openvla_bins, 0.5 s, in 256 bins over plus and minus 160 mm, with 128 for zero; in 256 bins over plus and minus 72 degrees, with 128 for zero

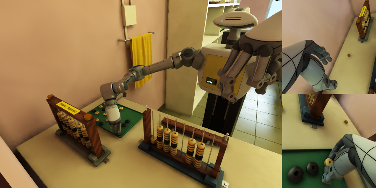R -124 204 810, 6 87 49, 25 47 -85, 11, tips 17 32 122, 18 70 123, 7 47 76, -11 43 68. L 202 -8 281, 6 87 49, 96 -18 19, 54, tips 13 -16 134, 26 -86 135, 6 -86 135, -11 -44 71. Base. Camera 577, -6 -87 -49

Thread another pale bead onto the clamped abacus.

140 88 94 129 137 133 0 128 129 128 128 128 128 128 128 124 128 128 126 128 128 128 128 128 128 133 128 128 128 128 128 128 128 128 128 128 128 128 128 128 128
